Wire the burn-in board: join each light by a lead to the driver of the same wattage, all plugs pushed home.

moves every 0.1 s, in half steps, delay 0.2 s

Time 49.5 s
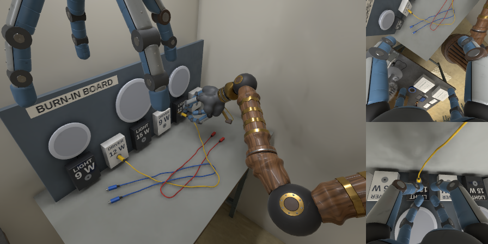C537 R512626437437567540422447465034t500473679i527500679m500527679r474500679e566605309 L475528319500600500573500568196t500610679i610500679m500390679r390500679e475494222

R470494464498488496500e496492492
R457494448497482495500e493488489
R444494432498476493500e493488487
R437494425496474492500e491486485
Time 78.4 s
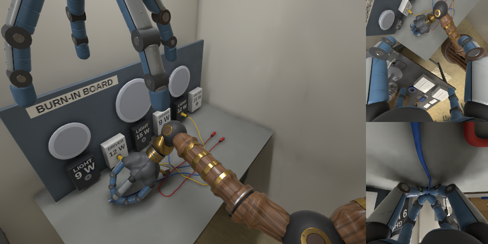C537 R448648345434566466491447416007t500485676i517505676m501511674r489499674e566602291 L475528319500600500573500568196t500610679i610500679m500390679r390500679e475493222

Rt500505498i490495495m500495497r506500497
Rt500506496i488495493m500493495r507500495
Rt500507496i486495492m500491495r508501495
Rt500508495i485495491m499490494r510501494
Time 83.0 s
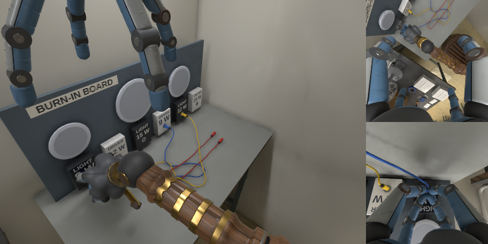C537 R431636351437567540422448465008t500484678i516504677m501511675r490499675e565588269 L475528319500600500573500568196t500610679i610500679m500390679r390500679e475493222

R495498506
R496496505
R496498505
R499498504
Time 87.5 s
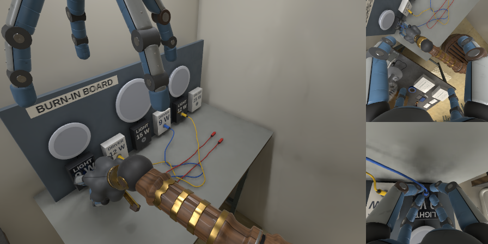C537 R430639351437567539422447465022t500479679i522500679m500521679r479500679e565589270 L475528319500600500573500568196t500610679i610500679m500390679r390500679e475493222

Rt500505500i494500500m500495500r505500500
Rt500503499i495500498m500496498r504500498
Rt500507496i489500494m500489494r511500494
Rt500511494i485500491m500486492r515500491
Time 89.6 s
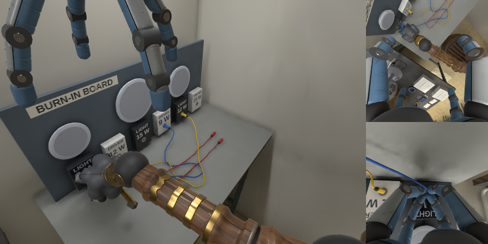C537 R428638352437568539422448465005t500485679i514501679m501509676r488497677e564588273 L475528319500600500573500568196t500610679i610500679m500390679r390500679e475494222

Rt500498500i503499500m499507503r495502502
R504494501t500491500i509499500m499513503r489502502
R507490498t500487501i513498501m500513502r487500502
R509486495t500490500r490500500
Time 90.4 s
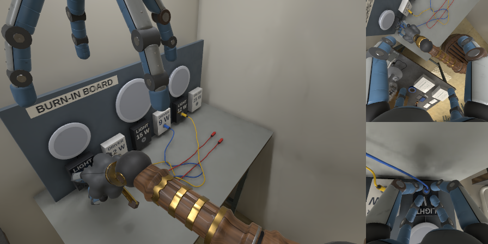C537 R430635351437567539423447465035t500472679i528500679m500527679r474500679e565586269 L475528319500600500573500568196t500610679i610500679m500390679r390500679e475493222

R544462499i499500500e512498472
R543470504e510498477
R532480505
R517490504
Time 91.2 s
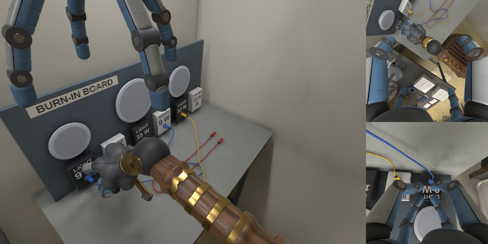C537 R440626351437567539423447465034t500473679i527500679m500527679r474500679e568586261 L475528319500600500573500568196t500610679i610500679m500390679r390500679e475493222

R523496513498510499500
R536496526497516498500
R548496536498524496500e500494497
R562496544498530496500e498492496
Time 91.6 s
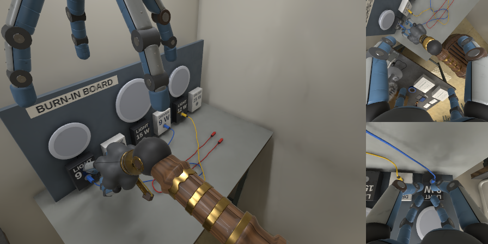C537 R443625353439568542420448469034t500473679i527500679m500527679r474500679e569586260 L475528319500600500573500568196t500610679i610500679m500390679r390500679e475493222

R570492550497534495500e496490499
R573492556495536493500e493490505
R573494556494538495500e491492511
R575494557495538496500e489492514
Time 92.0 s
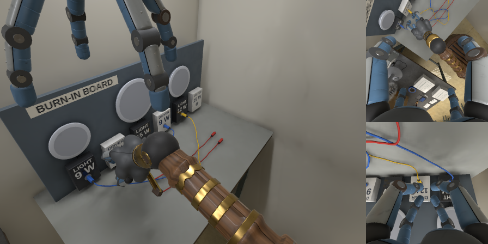C537 R457625363452571552414450490034t500473679i527500679m500527679r474500679e569584258 L475528319500600500573500568196t500610679i610500679m500390679r390500679e475493222

R575494557495536496500
R575494557494536495500
R573494556494538495500
R574496559494538495500e481488531
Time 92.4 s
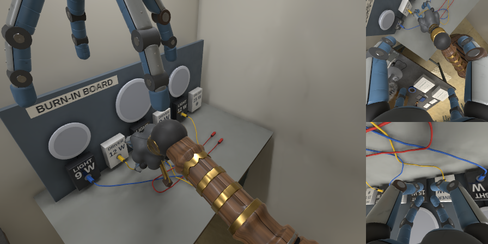C537 R473624376469574560414452515034t500473679i527500679m500527679r474500679e567583260 L475528319500600500573500568196t500610679i610500679m500390679r390500679e475493222

R574498559494538498500e479486532
R574502559494538498500e480492538
R575506557494536498500e479498545
R572510557493536499500e481498546
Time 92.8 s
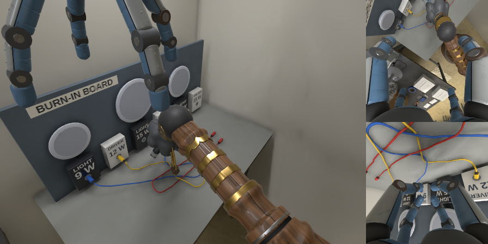C537 R490624389488578562421455541034t500473679i527500679m500527679r474500679e564581266 L475528319500600500573500568196t500610679i610500679m500390679r390500679e475494222

R572512557493536499500e480496551
R575512557493536499500e480498553
R575512557493536499500e481498556
R574512559493536499500e481496559
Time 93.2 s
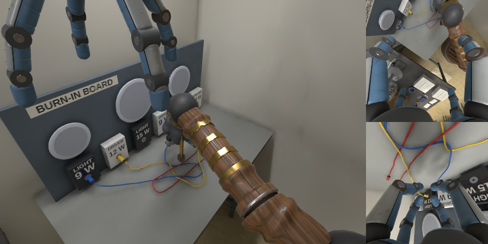C537 R506627401505581558435458564034t500473679i527500679m500527679r474500679e560581275 L475528319500600500573500568196t500610679i610500679m500390679r390500679e475493222

R572514557494536501500e481494562
R573514556493536502500
R573512556493534502500
R567510551495532503500
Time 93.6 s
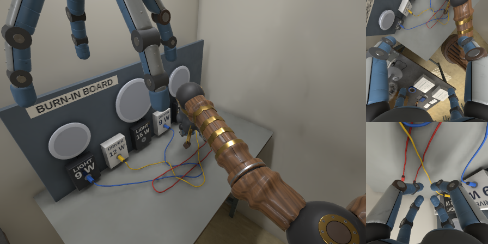C537 R522630414520584551456462581034t500473679i527500679m500527679r474500679e556579288 L475528319500600500573500568196t500610679i610500679m500390679r390500679e475494222

R556508542496526502500e491494557
R540506530497518500500e493492541
R525502517499512502500
R512500507
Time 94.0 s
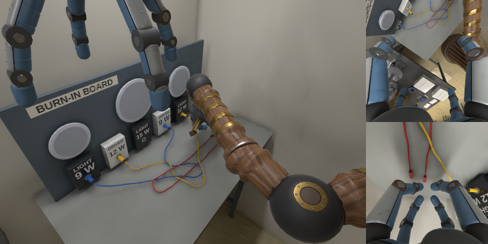C537 R536633424528586542475465590034t500473679i527500679m500527679r474500679e554578298 L475528319500600500573500568196t500610679i610500679m500390679r390500679e475493222

hold
hold
hold
hold
R504504501504500498500
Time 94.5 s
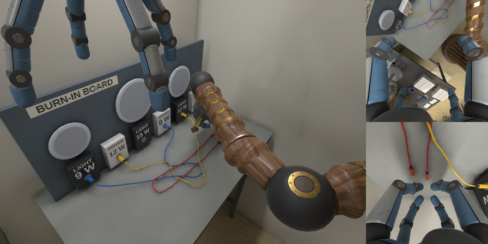C537 R538633426529587540479465591034t500473679i527500679m500527679r474500679e554578300 L475528319500600500573500568196t500610679i610500679m500390679r390500679e475494222

R504510501508500493500
R503520500516500490500
R504528501522500485500
R506532499525500482500
R504532498524500483500
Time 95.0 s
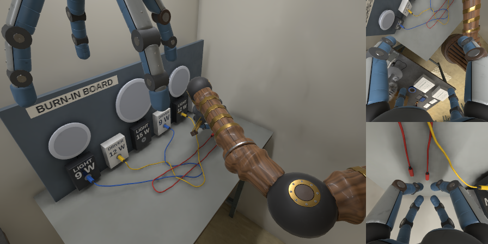C537 R538637426535581548477458588034t500473679i527500679m500527679r474500679e558588297 L475528319500600500573500568196t500610679i610500679m500390679r390500679e475494222

R504530501517500488500e521544499
R504524501511500493500
R503520500505500497500
R503516500
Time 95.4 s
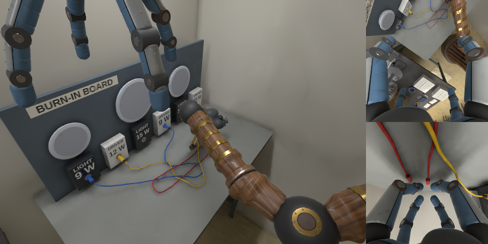C537 R539643426543568559472449581034t500473679i527500679m500527679r474500679e563598296 L475528319500600500573500568196t500610679i610500679m500390679r390500679e475493222

R503510500
R503506500
R503504500
Rt500498501
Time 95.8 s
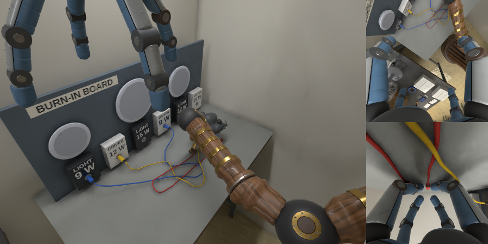C537 R539646426544567560471448580033t500474678i526500678m500527679r474500679e564600296 L475528319500600500573500568196t500610679i610500679m500390679r390500679e475493222

Ri501499501
Rt500497501
Ri502499501
R504506501
Rt500500501i499499501m500497500r502500500
R503508500t500506501i493499501m500492500r508500500
R503510500t500510501i489499501m500488500r512500500
R504508498t500501500i497498499m500496498r503500498
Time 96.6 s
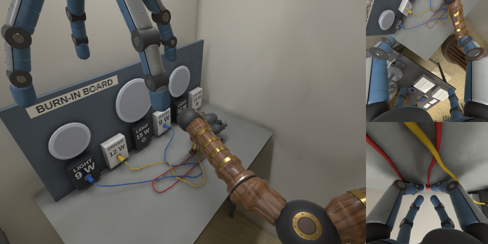C537 R539646426544567560471448580027t500478678i523502679m500525679r476500679e564600296 L475528319500600500573500568196t500610679i610500679m500390679r390500679e475494222

R502506497t500506497i489498494m500487494r512500494
Rt500512494i480497489m500481490r518500490
R500504497t500513494i478497488m500480490r520500490
R500504497i480495489m500487492r514501493 L503498500
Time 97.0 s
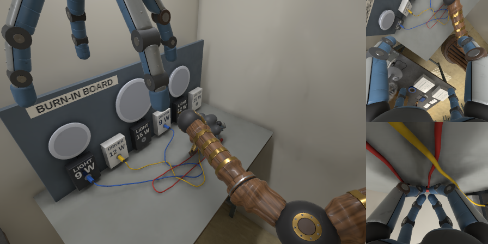C537 R539648426544567560471448580006t500485677i516505677m500511675r489499674e564601296 L475528319500600500573500568196t500610679i610500679m500390679r390500679e475494222

hold
R501504498m499489493
hold
hold
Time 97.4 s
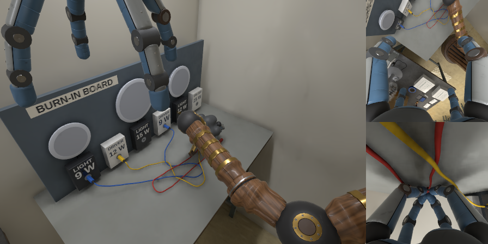C537 R539648426544567560471448580002t500487676i516506678m501509674r491499674e564601296 L475528319500600500573500568196t500610679i610500679m500390679r390500679e475494222

R501502498
hold
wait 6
R500498497t500510494i479493488m499488492r513501492
R498490496
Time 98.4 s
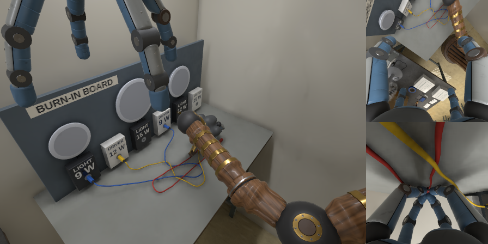C537 R539648426544567560471448580002t500487676i516507678m501509674r491499674e564601296 L475528319500600500573500568196t500610679i610500679m500390679r390500679e475494222

R495476496
R495464496t500507496i485494492m499493496r507502496e489478501
R491460493500496500500t500503498i491494495m499499499r502502499e488476496
R485458490500492500500
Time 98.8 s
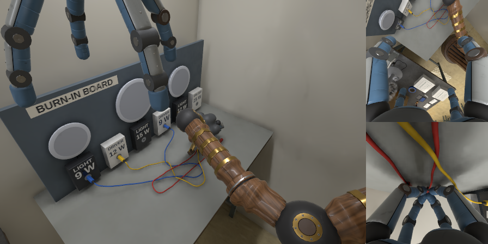C537 R537644425544567560471448580003t500486677i516506678m501509674r491498675e563599295 L475528319500600500573500568196t500610679i610500679m500390679r390500679e475494222

R477462487502486501500t500504498m499498499
R472468483500478500500
R466474478500470500500
R462476477502466501500e509498456
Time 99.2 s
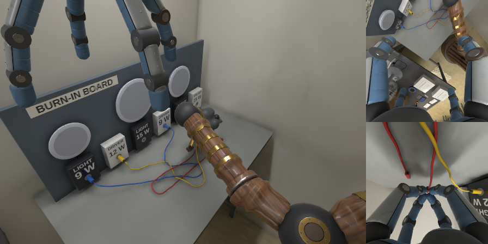C537 R532636422537567564462448576006t500485678i516505678m501510675r489499675e563596289 L475528319500600500573500568196t500610679i610500679m500390679r390500679e475493222

R462478474502464501500e509496456
R462478474500464500500e508496461
R462480477500464500500e507496465
R462480477500464500500e508494468
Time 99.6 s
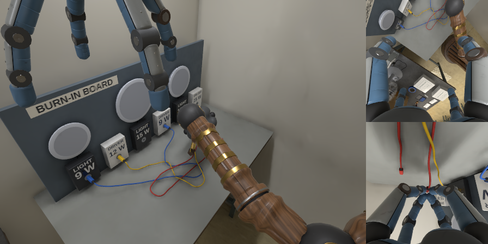C537 R522631417518567572443448563006t500485678i516505678m501510675r489499675e565595279 L475528319500600500573500568196t500610679i610500679m500390679r390500679e475493222

R462480477500464500500t500506497i489495495m499496498r504501498e508492471
R462480477500464500500t500505497i490495495m499497498r503501498e506490474
R462482477500464500500t500506497i489495495m499496498r504501498
R462484477499464502500t500507496i487495493m500494497r506501496
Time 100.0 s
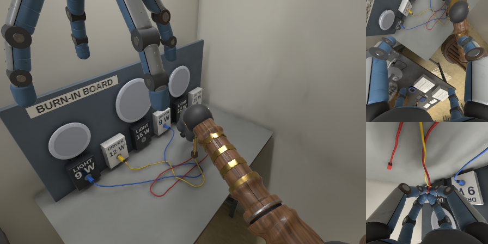C537 R512627412499567574428448546005t500485678i516505678m500510675r489499675e567593271 L475528319500600500573500568196t500610679i610500679m500390679r390500679e475493222

R461490479500464503500t500509495i485495491m500492495r509501495
R461496479502464501500t500510495i483495490m500490494r511502494
R462500480500464500500t500508496i485495492m499493496r508502496e503500492
R463502479499464502500t500509494i483494490m499491494r510502494
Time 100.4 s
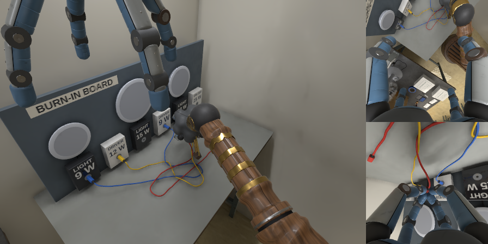C537 R502625407478567571418448524004t500486677i515506678m501509675r490498675e568593268 L475528319500600500573500568196t500610679i610500679m500390679r390500679e475493222

R462502477499464502500t500511494i481494489m499489493r512502493
R461502479499464502500t500512492i479494487m499487491r514502491
R461502479499462502500t500512493m499487492
R461502479500462500500
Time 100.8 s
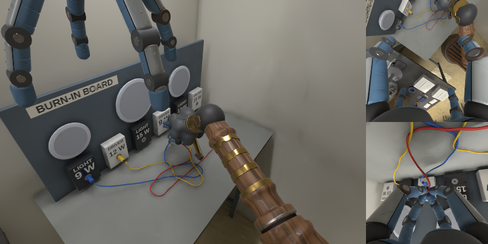C537 R492626402460567562415448502003t500486677i515506678m501509674r491498675e569595268 L475528319500600500573500568196t500610679i610500679m500390679r390500679e475493222

R462502480502464501500t500512493e497514523
R464504481500464503500e494510526
R465502483499468502500
R471502485499472502500
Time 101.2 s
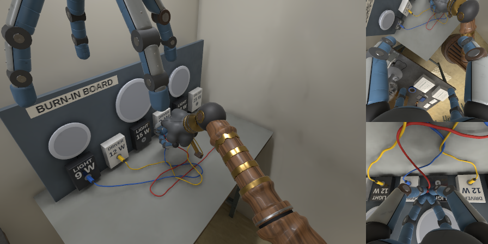C537 R482627397444567550418448478003t500486677i515506678m501508674r491498675e569598271 L475528319500600500573500568196t500610679i610500679m500390679r390500679e475494222

R482500491499480502500t500510494i482494489m499490494r510502493
R491500495499488502500t500511493i480494488m499488492r512502492
R497500498t500510495i482494490m499490494r510502494
R501500498499498502500t500506497i489494494m499496498r504502498
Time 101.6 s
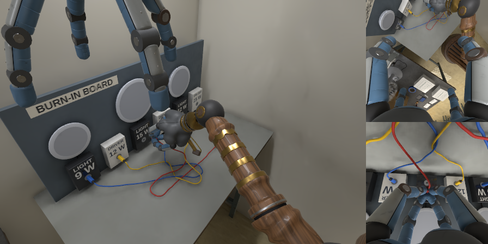C537 R477627395437567540422448466003t500486677i515506678m501508674r491498674e568600275 L475528319500600500573500568196t500610679i610500679m500390679r390500679e475493222

Rt500504498i491494495m499499499r502502499
hold
hold
R500502503
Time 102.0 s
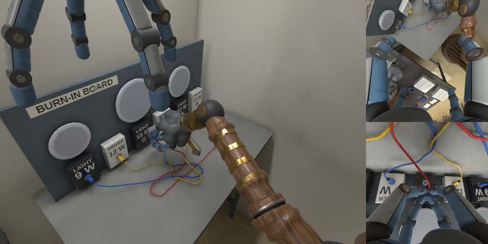C537 R476627394437567539423447465005t500485678i516505678m500510675r489498675e568600276 L475528319500600500573500568196t500610679i610500679m500390679r390500679e475493222

R495508506
R491518511
R487526513
R483530515e493502525
R483528515500500500500t500506497i489495494m500496498r505502498e493498522
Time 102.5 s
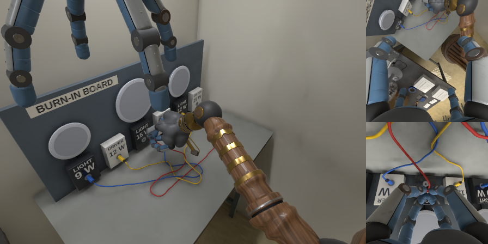C537 R475630396437567539422447465006t500485678i516505678m500510675r489498675e568601279 L475528319500600500573500568196t500610679i610500679m500390679r390500679e475493222

R486522512
R490514510t500507496i487495493m500494497r507502496
R494504508t500506497i489495494m499496498r504501497
R497498508t500505497i490495495m499497499r503502498
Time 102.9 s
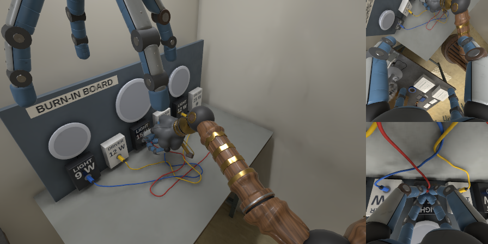C537 R470636399437567539422448465005t500485678i516505678m501510675r490499676e567601282 L475528319500600500573500568196t500610679i610500679m500390679r390500679e475493222

R496498505
R496498505
hold
R499496502t500506497i489495494m500496497r505502497
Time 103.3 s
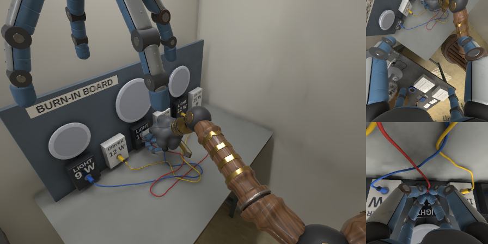C537 R469637401437567539422447465005t500485678i516505678m500510675r489498675e567601284 L475528319500600500573500568196t500610679i610500679m500390679r390500679e475493222

R499498502t500508496i487495493m500494496r507502496
Rt500509495i484495491m500492495r509502495
Rt500510494i482495490m499490494r511502494
Rt500512494i481495489m499488493r512502493
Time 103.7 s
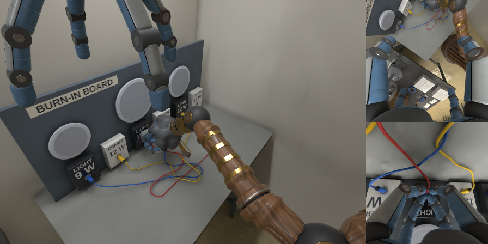C537 R468637401437567539422448465005t500485678i516505678m501509675r490498675e566601284 L475528319500600500573500568196t500610679i610500679m500390679r390500679e475493222

Rt500513492i479495487m499487491r514502491
R500498503
R499498504i479495487
Rm499487492
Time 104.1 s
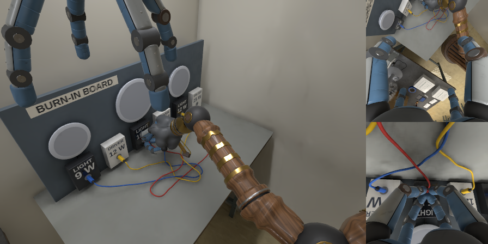C537 R468637401437567539422448465003t500486677i515505678m501508674r491498675e566601284 L475528319500600500573500568196t500610679i610500679m500390679r390500679e475493222

R498496503
R496496505
hold
R498498506
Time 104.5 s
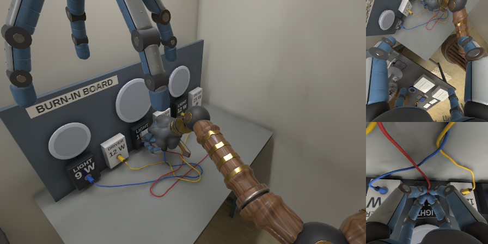C537 R468637401437567539422448465003t500486677i515506678m501508674r491498675e566601285 L475528319500600500573500568196t500610679i610500679m500390679r390500679e475493222

Rt500512493i479496487
Rt500507495i486496491m499494495r507502495
R498496503t500498500i499496498m499506502r495502501
Rt500491502i507496501m499515505r486502504
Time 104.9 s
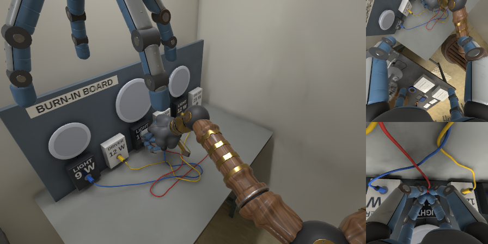C537 R468637401437567539422448465003t500486677i515506678m501508674r491498675e566601285 L475528319500600500573500568196t500610679i610500679m500390679r390500679e475493222

Rt500491502i509496501
Rt500492501i508495501m500510503r490501503
Rt500497500i506496501
Rt500500499i501498501r492501503
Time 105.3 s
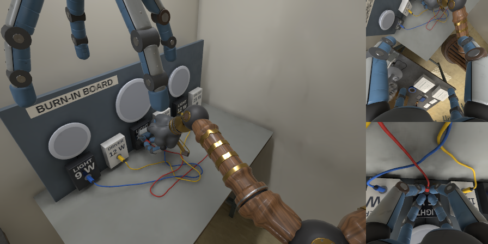C537 R467637402437567539422447465025t500477679i522502678m500521678r482499676e566600285 L475528319500600500573500568196t500610679i610500679m500390679r390500679e475493222

Rt500501500i499500500r491501503
Rr491501504
R503496500r490502504
R504496501r490502504
R506496499r489502504
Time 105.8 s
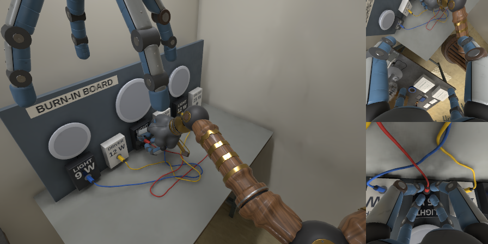C537 R467637401437567539422447465028t500476679i525500679m500523679r480499677e566601285 L475528319500600500573500568196t500610679i610500679m500390679r390500679e475493222

R507496498r489502504
R509498495r490502504
R512504494r492502504
R512510492
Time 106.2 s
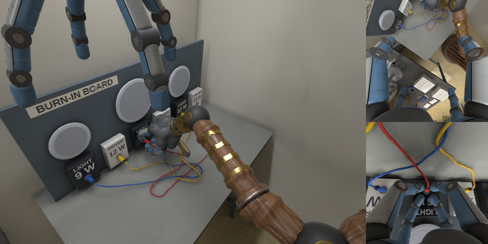C537 R468637401437567539422447465028t500476679i524500679m500524679r475500679e567601284 L475528319500600500573500568196t500610679i610500679m500390679r390500679e475493222

R510510490r498500502e503502492
R509506492r504499498
R508502496r507499497
hold
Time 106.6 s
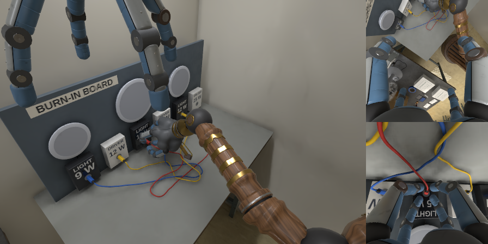C537 R470638399437567539423447465028t500476679i524500679m500524679r469501682e568602282 L475528319500600500573500568196t500610679i610500679m500390679r390500679e475493222

hold
Rt500503500i497500500m500497500r504499499
Rt500508500i492500500m500495500r509499499
Rm500495500r506500500
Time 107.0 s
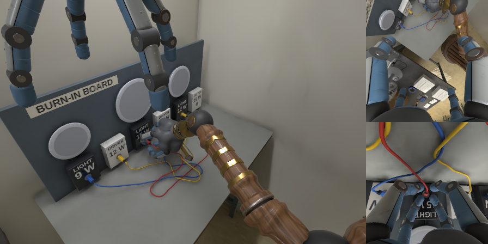C537 R471639399437567539422447465027t500476679i524500679m500523679r476500679e568603282 L475528319500600500573500568196t500610679i610500679m500390679r390500679e475493222

Rt500505500m500495500r505500500
Rt500504500i495500500m500495500r505500500
Rt500502499i497500498m500497498r504500498
Rt500507496i490500494m500490494r510500494
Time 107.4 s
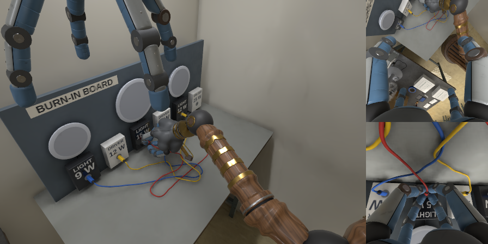C537 R471639399437567539422447465014t500484679i516500679m500517679r483500679e568603282 L475528319500600500573500568196t500610679i610500679m500390679r390500679e475493222

Rt500513493i481500489m500483490r518500489
Rt500514492i479500488m500481489r521500488
Rt500512493i481499489m500484491r519500489
Rt500513492i479499487m500482489r520500488
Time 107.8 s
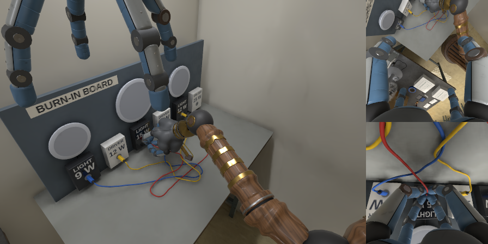C537 R471638399437567540422447465006t500487678i514501678m500513677r486500677e568603282 L475528319500600500573500568196t500610679i610500679m500390679r390500679e475493222

R499500502t500513493i480499488m500483490r519500489
R496498502t500512493i481499489m500484490r518501489
R493498505m500485491r517501490
R492500507t500511494i482499490m500486492r516501491
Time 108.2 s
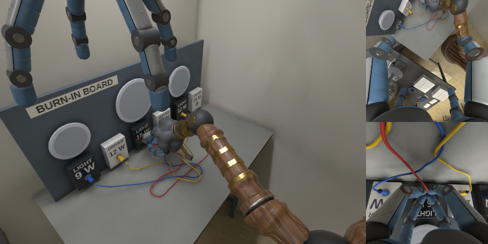C537 R471638399437567540422447465005t500487678i513501678m500511676r487499677e568602282 L475528319500600500573500568196t500610679i610500679m500390679r390500679e475493222

R490500510i483499490m501487492r515501491
R486500512t500510494i484499491m500488493r513502492
R486502512t500510494i485498491m499490494r511503493
R484502513i486499492m499492495r510503494
